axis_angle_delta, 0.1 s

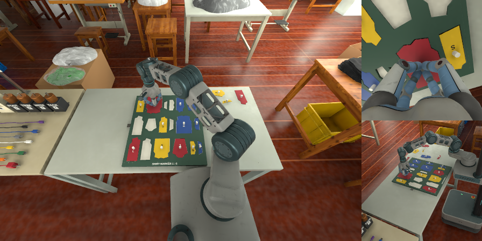R 623 289 34, 1 1 -100, 96 29 1, 5, tips 0 -10 157, 13 0 157, 0 14 158, -11 0 157. Base. Head -4 56. Camera 10 158 720, 56 -4 -83, -7 -100 0

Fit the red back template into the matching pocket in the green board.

position: -0.1 0.0 -0.2; rotation: -0.06 1.00 -0.01 0.1; gripper: 0.0; thumb: 0.0 2.1 -1.3; index: -3.0 0.2 -2.2; middle: 0.0 -3.3 -2.3; ring: 2.9 0.2 -2.1
